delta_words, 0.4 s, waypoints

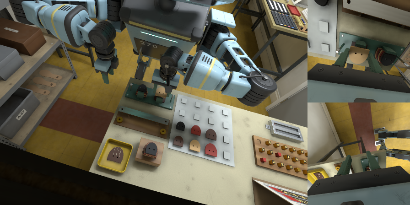R -123 540 462, 0 100 0, 23 0 97, 46. L 126 582 433, 2 100 0, -97 2 24, 56. Base. Camera 650, 13 84 53, 99 -15 0

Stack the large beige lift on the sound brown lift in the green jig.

R right 0 L down 11 cw 1 close 8
